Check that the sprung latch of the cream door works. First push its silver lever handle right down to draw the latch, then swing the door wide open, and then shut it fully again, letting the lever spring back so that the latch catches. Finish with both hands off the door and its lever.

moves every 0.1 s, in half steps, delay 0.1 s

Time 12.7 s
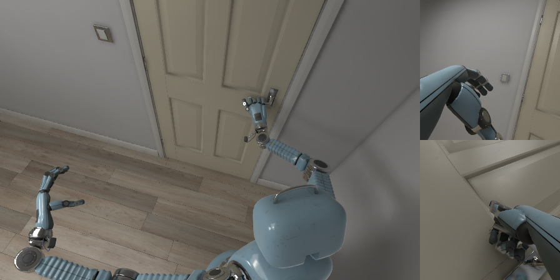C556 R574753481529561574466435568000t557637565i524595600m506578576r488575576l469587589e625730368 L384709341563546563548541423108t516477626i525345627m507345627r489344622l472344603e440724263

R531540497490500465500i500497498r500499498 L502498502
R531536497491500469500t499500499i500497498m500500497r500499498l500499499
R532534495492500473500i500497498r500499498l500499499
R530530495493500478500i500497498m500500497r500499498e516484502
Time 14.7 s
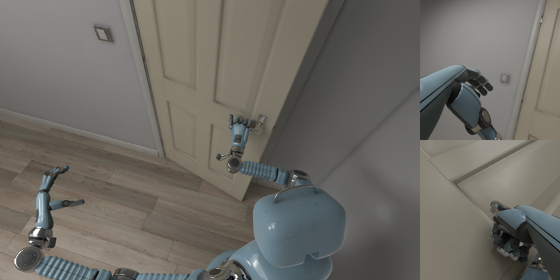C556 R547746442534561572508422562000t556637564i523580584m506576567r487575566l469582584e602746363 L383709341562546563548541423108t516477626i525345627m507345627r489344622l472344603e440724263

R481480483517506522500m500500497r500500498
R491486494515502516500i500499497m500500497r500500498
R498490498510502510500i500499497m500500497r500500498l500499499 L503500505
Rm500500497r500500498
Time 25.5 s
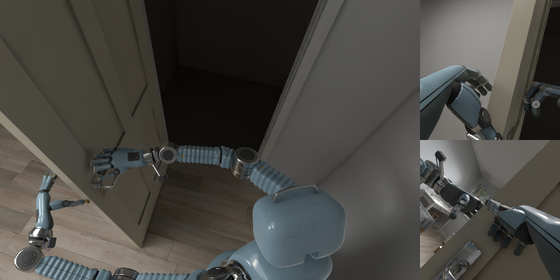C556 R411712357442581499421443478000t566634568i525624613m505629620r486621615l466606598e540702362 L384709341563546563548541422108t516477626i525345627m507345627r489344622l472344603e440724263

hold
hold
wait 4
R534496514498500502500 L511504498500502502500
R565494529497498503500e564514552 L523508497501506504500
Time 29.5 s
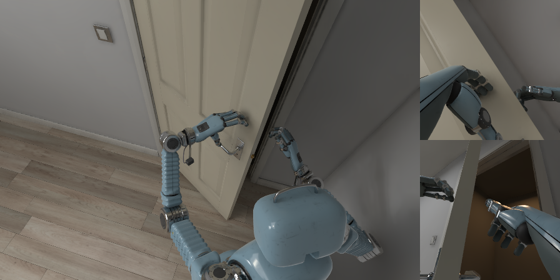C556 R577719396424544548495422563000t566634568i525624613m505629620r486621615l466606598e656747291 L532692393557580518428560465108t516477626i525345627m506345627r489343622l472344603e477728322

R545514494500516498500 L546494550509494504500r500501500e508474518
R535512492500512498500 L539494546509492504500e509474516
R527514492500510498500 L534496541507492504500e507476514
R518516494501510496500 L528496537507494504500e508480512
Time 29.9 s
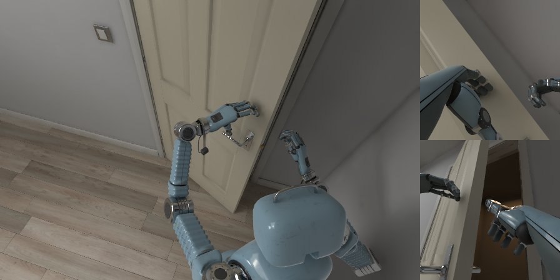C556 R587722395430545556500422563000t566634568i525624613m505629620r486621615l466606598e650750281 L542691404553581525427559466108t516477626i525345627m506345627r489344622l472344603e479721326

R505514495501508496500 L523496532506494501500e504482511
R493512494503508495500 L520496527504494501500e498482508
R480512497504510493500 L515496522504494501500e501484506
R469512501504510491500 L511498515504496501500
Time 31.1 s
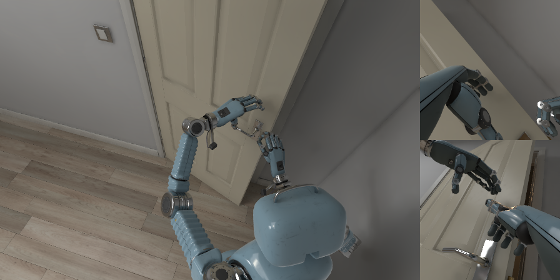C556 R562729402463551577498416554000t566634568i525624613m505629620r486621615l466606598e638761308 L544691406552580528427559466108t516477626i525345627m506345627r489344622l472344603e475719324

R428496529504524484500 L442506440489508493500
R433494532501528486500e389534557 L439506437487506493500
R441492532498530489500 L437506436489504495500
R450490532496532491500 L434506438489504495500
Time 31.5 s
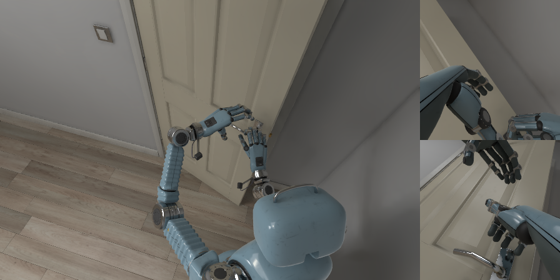C556 R547729409485553584500416554000t566634568i525624613m505629620r486621615l466606598e613769321 L531692393557580520429560464108t516477626i525345627m506345627r489344622l472344603e466725315

R458490531495532493500 L432506439487502493500
R464490531497532493500e406490544 L431506443487500493500
R473490529497532495500e425480557 L435506450489498495500
R480490526497530497500e436474557 L442506458491496496500
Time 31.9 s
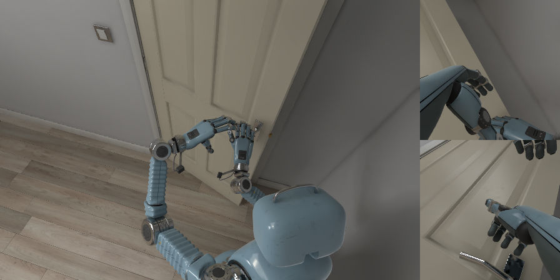C556 R539727416509555583509417555000t566634568i525624613m505629620r486621615l466606598e592768330 L516694380561578514432560459108t516477626i525345627m506345627r489344622l472344603e458729304

R483492521496526499500e449474552 L452506466491496496500
R488494516496522499500e461474544 L461504473493498496500
R492498508497516497500e474480531 L473502482
R495502503498510498500e485488519 L484500490498500500500
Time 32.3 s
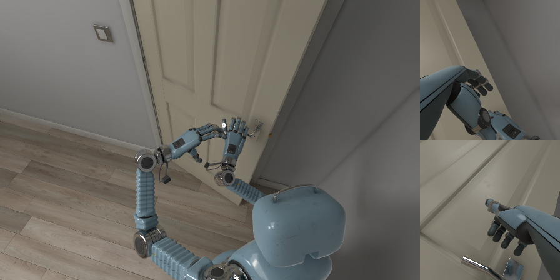C556 R537726420526557578519418554000t566634568i525624613m505629620r486621615l466606598e583763340 L506695373563577511435560454108t516477626i525345627m506345627r489344622l472344603e454731297

R498502500 L491500494498498500500
hold
hold
L502500500
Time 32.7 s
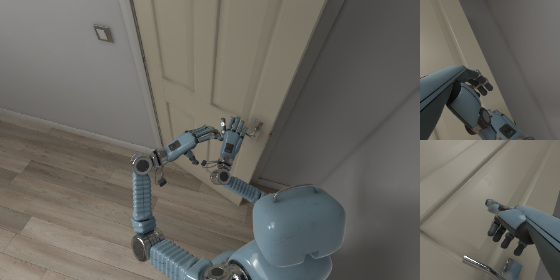C556 R536726420528557577520418554000t566634568i525624613m505629620r486621615l466606598e582762341 L504695372563577511435560453108t516477626i525345627m506345627r489344622l472344603e454731296

hold
hold
R511514517e519494517
R519528535e530494521
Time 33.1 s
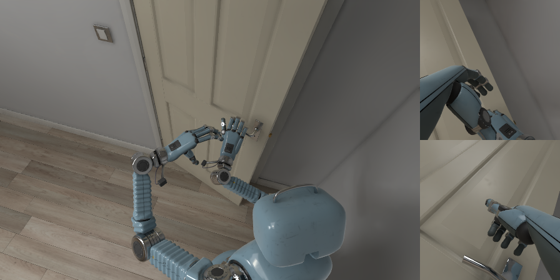C556 R537727422528557577520418554000t566634568i525624613m505629620r486621615l466606598e584762342 L504695372563577511435560453108t516477626i525345627m506345627r489344622l472344603e454731296

R519536541
R516536537
R513534532500498500500
R512534529i499481494m500480493r501481493l502485493
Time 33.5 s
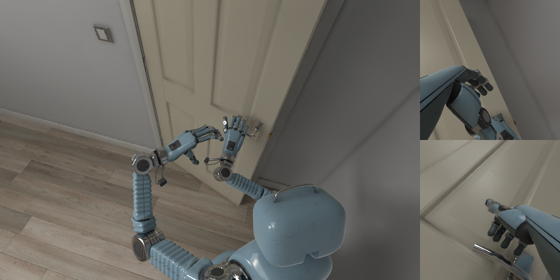C556 R541735430528557577519418554000t566634568i525624613m505629620r486621615l466606598e588761344 L505695372563577511435560453108t516477626i525345627m506345627r489344622l472344603e454731296

R509532523
R507528516i499482493m500480492r501482492l502486493
R506524512i500499500m500483490r501484490l500501501
R504518509i500504502m500484489r501485489
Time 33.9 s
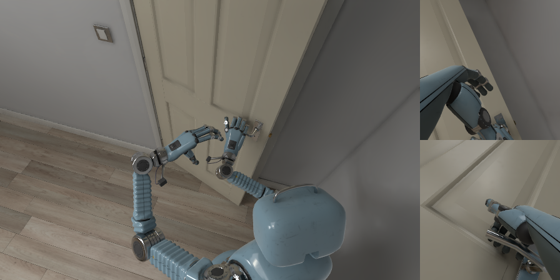C556 R542741434528557577519418554000t566634568i524603606m505607612r487600606l469589590e590761344 L505695372563577511435560453108t516477626i525345627m506345627r489344622l472344603e454731296

Ri500505502m500486488r500487488
Rm500489487r500490487
Rm500489486r500490487
R500500500m500489486r500490486
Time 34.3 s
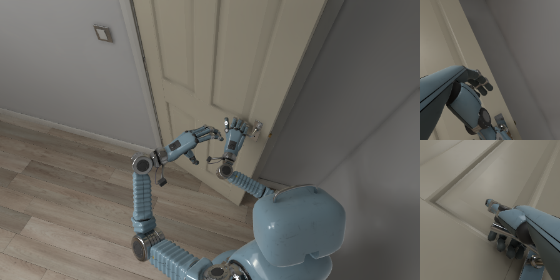C556 R543743435528557577519418554000t566634568i524608608m505586592r488581587l468594593e590761344 L505695372563577511435560453108t516477626i525345627m506345627r489344622l472344603e454731296

Rm500489486r500490486
R502500500498500500500i500497498m500492488r500493488l500497498
R505508503495500493500i500496498m500501500r500501500
R512518511491498486500t499500500i500495498m500501500r500501500l500496498
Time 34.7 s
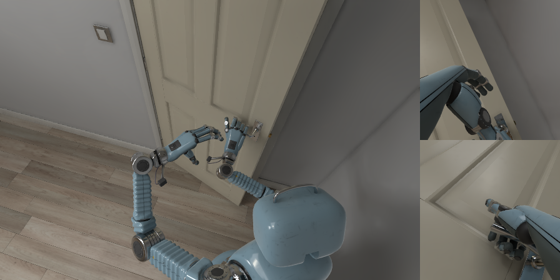C556 R543743435529558576517419555000t566634568i524606606m505576579r488572574l468592592e590761344 L505695372563577511435560453108t516477626i525345627m506345627r489344622l472344603e454731296

R524528522486496480500i500495497m500500499l500496498
R534534530482494473500t498500500i500494497m500500499r500500499l501496498
R543540537480492469500t497502499i500494496m500500498r500500499l501496498
R554544549480492469500t496502499i500495496m500500498r500500499l501497498e564486515
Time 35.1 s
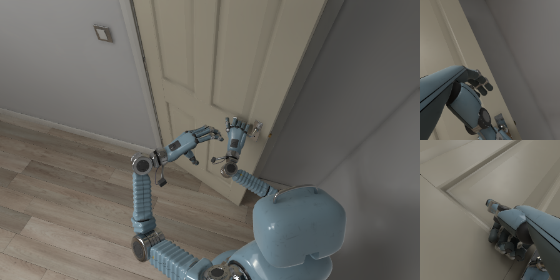C556 R548747439536561571502423564000t564634567i524600603m505577579r488574575l468588590e598761345 L504695371563577511435560453108t516477626i525345627m506345627r489344622l472344603e454731296

R561544555481490469500t498501499m500499497r500499498e569480520
R563544556480488469500t502499500i500497498m500499497r500499498l500498499
R565544558480488469500i500497498m500499497r500499498 L500500502
R566542560484488470500i500497498m500499497r500499498l500499499
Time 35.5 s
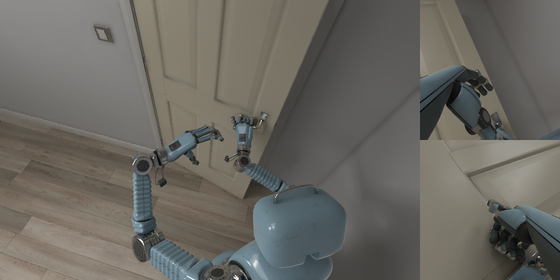C556 R561753450545561565480436574000t564635567i524595599m505577576r488573573l469585588e613755350 L505695372563577511435560453108t516477626i525345627m506345627r489344622l472344603e454731296

R567540565486488470500i500497498m500499497r500499498l500499499
R567540567488486471500i500497498r500500498
R562536568491486475500i500497498m500500497r500500498l500499499e546456525
R556532568494488480500i500497498r500500498l500499499
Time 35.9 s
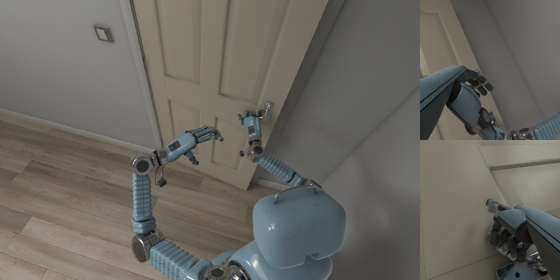C556 R573757464552558563460452578000t565634567i524591597m505576573r488573571l469584587e623746356 L504695371563577511435560453108t516477626i525345627m506345627r489344622l472344603e454731296

R545528564496488489500t498500500i500497498m500500497r500500498
R534524557499488496500i500497498m500500497r500500498l500499499
R528522549502490498500i500498498r500500498l500499499
R523520544504490501500t499501500i500498497m500500497r500500498l500499499
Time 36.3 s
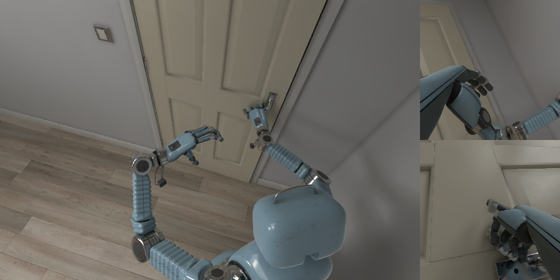C556 R580758477551557565451457576000t563634567i524588594m505577569r488573568l469583586e624739362 L504695371563577511435560453108t516477626i525345627m506345627r489344622l472344603e454731296

R521518536504492501500t497502499i499498497r500500498l500499499
R515516526504494501500t495502499
R508510520506498512500t496501499i500498497m500500497r499500498l500499499
R499506522507500522500t501500500i500498497
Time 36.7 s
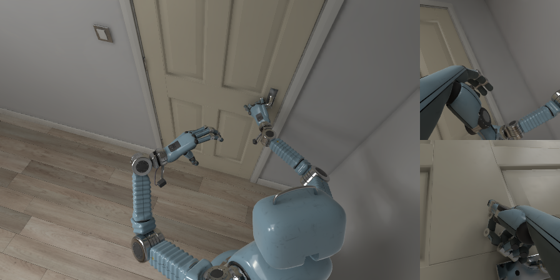C556 R581757483546556569448454572000t560636566i523586591m505576568r488573566l469582585e622740363 L504695371563577511435560453108t516477626i525345627m506345627r489344622l472344603e454731296

R493500523507500530500t505498501m500500497r500500498l500499499
R489496522506500534500t506498502i500498497m500500497r500500498
R489494522506500536500
R489492522508498539500i500498497m500500497r500500498l500499499
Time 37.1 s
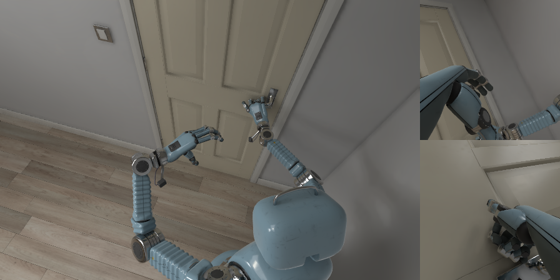C556 R575753485532559574462437567000t567633568i523583587m505574566r487573564l469581584e615744362 L505695371563577511435560453108t516477626i525345627m506345627r489344622l472344603e454731296

R489488520507498541500i500498497r500500498
R489488520505500540500m500500497e472500508
R492486519506500538500i500498497r500500498l501499499
R494486519506498536500m500500497r500500498
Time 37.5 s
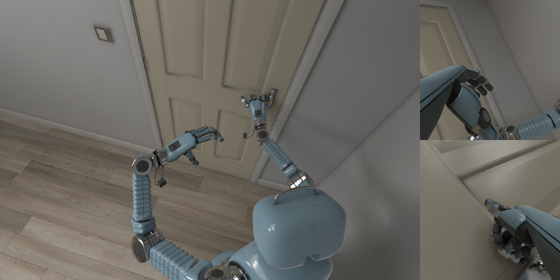C556 R570747486515560579481423561000t567633568i523581583m505573564r487572563l469580583e608746362 L505695371563577511435560453108t516477626i525345627m506345627r489344622l472344603e454731296

R496488518505498532500i500499497
R496490516502498527500i500499497m500500497r500500498l500499499
R498492516502496525500r500500498
R499492512501496521500i500499497m500500497r500500498l500499499
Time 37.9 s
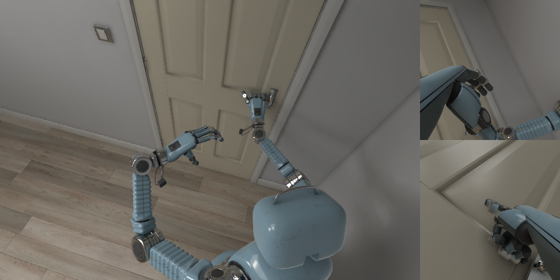C556 R568742488503557582497418557000t566634568i523580580m505571563r487570562l470579581e605746363 L505695371563577511435560453108t516477626i525345627m506345627r489344622l472344603e454731296

R498498502499498512500t499500499r500500498l500499499
R496502491499500506500t498501499i500499497m500500497r500500498
R496504483500502502500t498501499l500499499
R494502480500502502500t495502499i501499497m500500497r500500498
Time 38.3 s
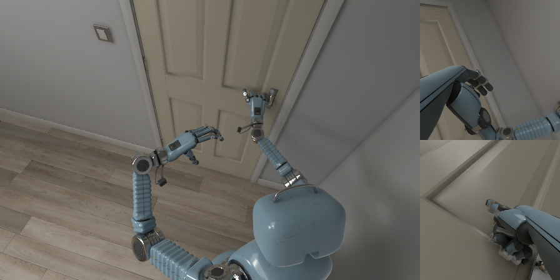C556 R567742487501557582502418557000t565634567i523579577m505570561r487570561l469578581e604747361 L505695372563577511435560453108t516477626i525345627m506345627r489344622l472344603e454731296

R497498487l500499499
R497500493t496502499i500500499m500500501r500500501l500499498 L500500500
Rt496501499i500500499m500501500
Rt496501499l500499498
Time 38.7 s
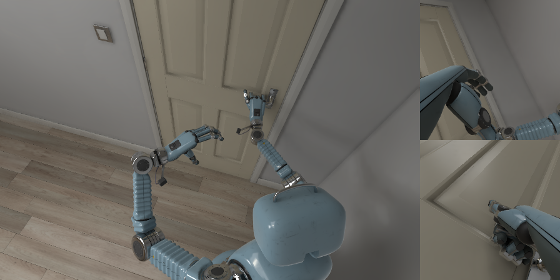C556 R567742485501558582503418558000t560636566i524578575m505570561r487569561l469577579e604748361 L505695372563577511435560453108t516477626i525345627m506345627r489344622l472344603e454731296

Rt498501499m500500501
R502504498502500498500t502500500i500502508m500501513r500501515l500504505
R508506502501498496500t506498502i499517528m500522545r500521542l499512512
R507504495t508496502i500542536m500548554r499545548l498522516 L500500498
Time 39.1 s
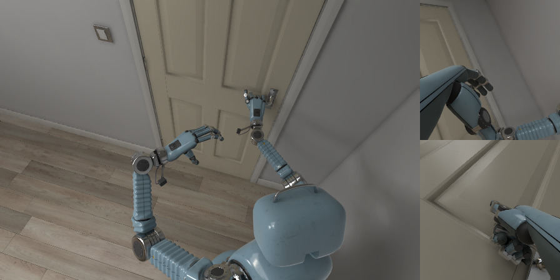C556 R567742485501558582502418558000t559637565i524578580m505569570r488569571l469579581e605748361 L505695372563577511435560453108t516477626i525345627m506345627r489344622l472344603e454731296

R503500486i500535525m500557540r499543533l498519512
R502496482502500500500i501522509m500547516r499529512l498517509
R506490491i501512502m500535505r499515504l498513504
R510492494m500526501r499510502l499506501
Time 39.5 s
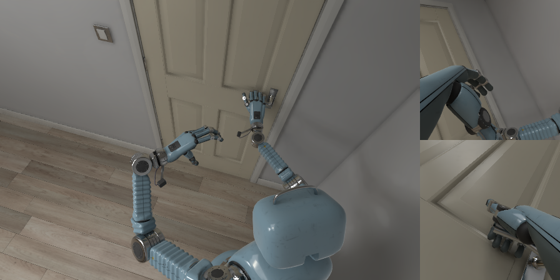C556 R566743481501557582500418557000t566633567i524616612m506621620r487613614l467603598e607751357 L504695371563577511435560453108t516477626i525345627m506345627r489344622l472344603e454731296

R510488494m499518499
R505484495r500503500l500498499
R502480492m499507500
R502478490m499504501
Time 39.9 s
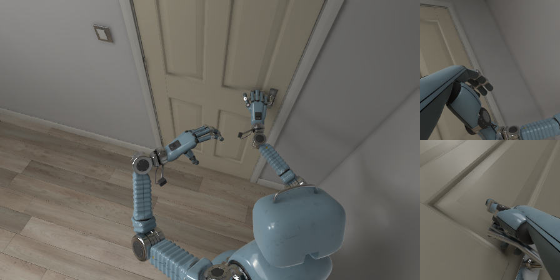C556 R568740479501557582500418557000t566633567i524623613m505640619r486621615l466606597e609752356 L505695372563577511435560453108t516477626i525345627m506345627r489344622l472344603e454731296

R499476487498498500500m499501500
R499474479m500490501
R499468469500500500500m500487500 L500498500
R499462459
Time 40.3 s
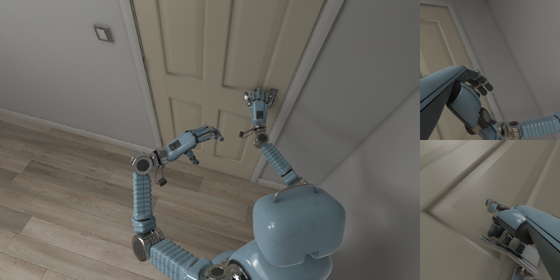C556 R568734474501558582500418558000t566633567i524623613m505634620r486621615l466606597e612752354 L505695372563577511435560453108t516477626i525345627m506345627r489344622l472344603e454731296

R499458452 L500500498
R499458451
R501462451
R499460449e525500489
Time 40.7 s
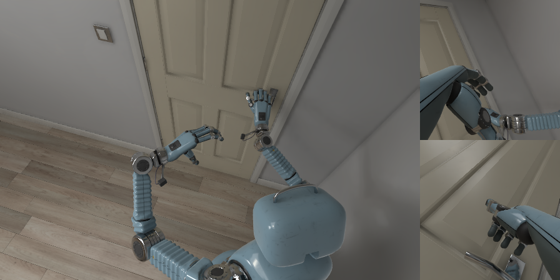C556 R567726464501558582500418558000t566633567i524623613m505630620r486621615l466606597e617754351 L505695372563577511435560453108t516477626i525345627m506345627r489344622l472344603e454731296

R498458444e525498491
R499464451
R501472461
R500480471
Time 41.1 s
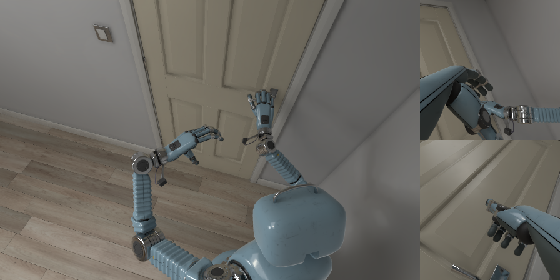C556 R567718453501557582500418557000t566633567i524623613m505630620r486621615l466606597e621754349 L505695372563577511435560453108t516477626i525345627m506345627r489344622l472344603e454731296

R499484477
hold
R501496496
hold
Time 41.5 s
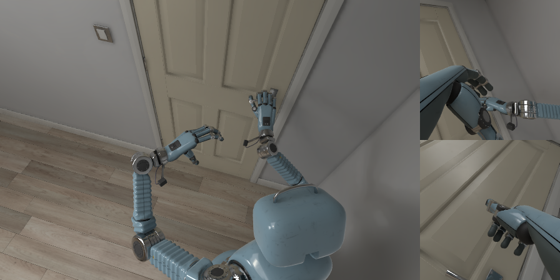C556 R567715449501557582500418557000t566633567i524623613m505630620r486621615l466606597e622754349 L505695372563577511435560453108t516477626i525345627m506345627r489344622l472344603e454731296

hold
hold
hold
hold
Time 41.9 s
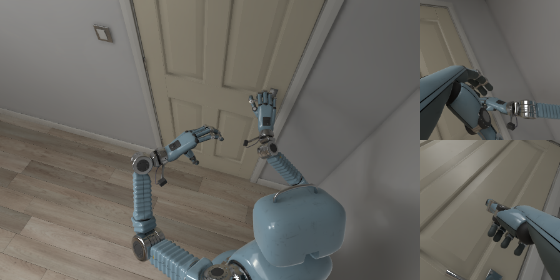C556 R567715449501557582500418557000t566633567i524623613m505630620r486621615l466606597e622754349 L505695372563577511435560453108t516477626i525345627m506345627r489344622l472344603e454731296

hold
hold
hold
hold
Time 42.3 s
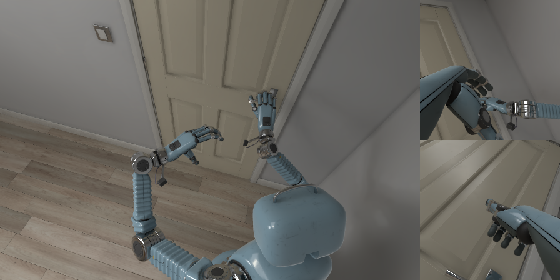C556 R567715449501557582500418557000t566633567i524623613m505630620r486621615l466606597e622754349 L505695372563577511435560453108t516477626i525345627m506345627r489344622l472344603e454731296

done
